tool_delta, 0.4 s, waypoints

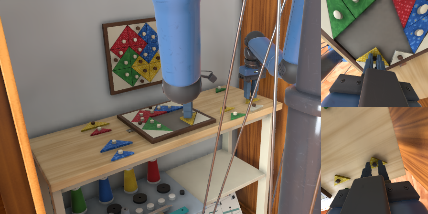R 344 461 1249, -2 100 6, 95 0 30, 23. L 75 459 1080, 0 100 0, 23 0 97, 12. Base. Camera 490, -2 37 93, 100 6 0

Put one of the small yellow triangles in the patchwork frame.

R500500505500501501478 L499500500500500500510 B500500500
